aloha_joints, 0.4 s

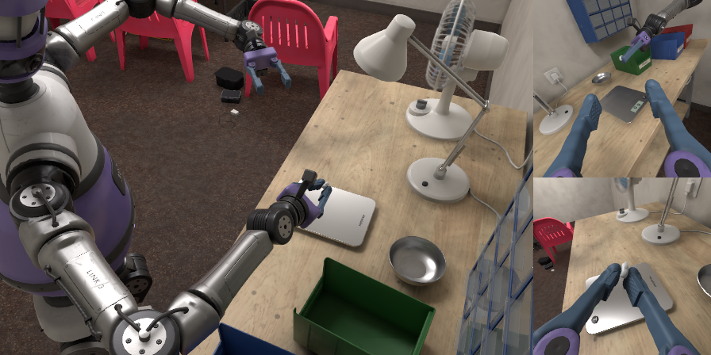R joints 84 72 -94 110 -122 12 52, 596 -276 1080, 79 52 -32, 40 -84 -37, 5. L joints 108 27 -130 68 -149 -60 69, 607 51 1150, -2 -99 -15, -100 2 -2, 60. Torso joints 270. Camera 241 -880 1823, 24 66 -71, 94 -35 -1
[1.887, 0.464, -2.270, 1.187, -2.600, -1.047, 1.202, 0.60, 1.473, 1.252, -1.639, 1.925, -2.136, 0.213, 0.906, 0.05, 0.270]

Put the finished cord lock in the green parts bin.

[1.888, 0.465, -2.270, 1.187, -2.600, -1.046, 1.202, 0.60, 1.442, 1.325, -1.513, 2.004, -2.251, 0.543, 1.138, 0.00, 0.270]
